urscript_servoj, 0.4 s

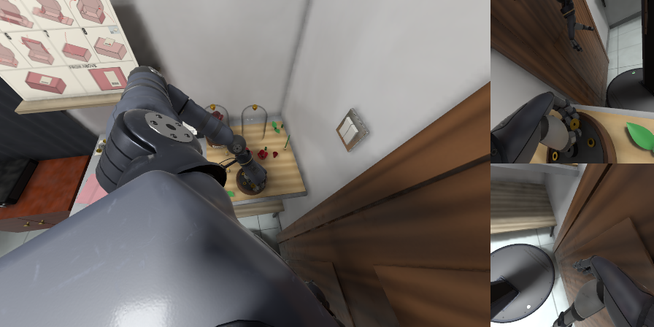R joints -46 5 -9 126 0 -68 3, 153 -164 807, -43 0 -90, 89 15 -43, 96, tips 15 -12 123, 21 106 124, 4 106 125, -13 107 122, -28 104 102. L joints 40 73 -93 114 88 -23 -57, 296 243 857, 1 1 -100, -16 99 1, 15, tips 15 -32 124, 24 -62 125, 6 -60 125, -10 -42 56, -22 -42 51. Torso joints 842. Base. Head 51 60. Camera 92 50 1536, 31 38 -87, 77 -63 0
servoj([-0.7965, 0.0953, -0.1639, 2.2012, 0.0052, -1.1932, 0.0507]) # right
rq_move(0) # right
set_thumb([0.015, -0.012, 0.123]) # right
set_index([0.021, 0.106, 0.124]) # right
set_middle([0.004, 0.106, 0.125]) # right
set_ring([-0.013, 0.107, 0.122]) # right
set_little([-0.028, 0.104, 0.102]) # right
servoj([0.7055, 1.2704, -1.6283, 1.9835, 1.5350, -0.4062, -0.9920]) # left
rq_move(216) # left
set_thumb([0.015, -0.032, 0.124]) # left
set_index([0.024, -0.062, 0.125]) # left
set_middle([0.006, -0.060, 0.125]) # left
set_ring([-0.010, -0.042, 0.056]) # left
set_little([-0.022, -0.042, 0.051]) # left
set_torso([0.842])
set_base([0.000, 0.000, 0.0000])
set_head([0.8849, 1.0512])

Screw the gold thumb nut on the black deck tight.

servoj([-0.7978, 0.0952, -0.1641, 2.2019, 0.0048, -1.1921, 0.0509]) # right
servoj([0.8109, 1.0892, -1.5884, 1.8154, 1.7636, -0.9814, -1.7245]) # left
rq_move(255) # left
set_thumb([0.016, -0.042, 0.120]) # left
set_index([0.023, -0.055, 0.124]) # left
set_middle([0.006, -0.056, 0.123]) # left
set_ring([-0.011, -0.041, 0.057]) # left
set_base([0.000, 0.000, 0.0003])
set_head([0.8831, 1.0505])
